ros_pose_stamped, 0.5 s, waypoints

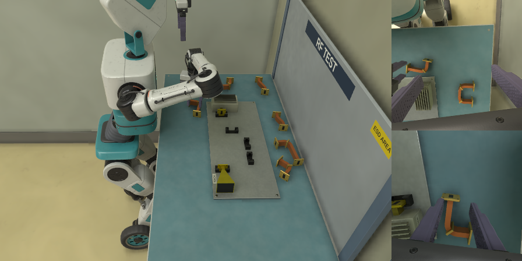R 322 4 83, 0 0 -100, -94 35 0, 48. L 286 239 343, 0 0 -100, 0 100 0, 128. Base. Camera 159 -1224 1019, 10 74 -67, 99 -13 1
right_pose: {position: {x: 0.3218, y: 0.0043, z: 0.0827}, orientation: {x: -0.569, y: 0.822, z: 0.000, w: 0.000}}
right_gripper: {position: 0.0480}
left_pose: {position: {x: 0.2856, y: 0.2390, z: 0.3430}, orientation: {x: 0.000, y: 1.000, z: 0.000, w: 0.000}}
left_gripper: {position: 0.1280}
base: {forward: 0.0000, left: 0.0000, turn_left: 0.000}

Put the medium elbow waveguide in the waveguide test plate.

right_pose: {position: {x: 0.3478, y: 0.0384, z: 0.0677}, orientation: {x: -0.573, y: 0.820, z: 0.000, w: 0.000}}
left_pose: {position: {x: 0.2856, y: 0.2393, z: 0.3430}, orientation: {x: 0.000, y: 1.000, z: 0.000, w: 0.000}}
base: {forward: -0.0003, left: 0.0000, turn_left: 0.000}
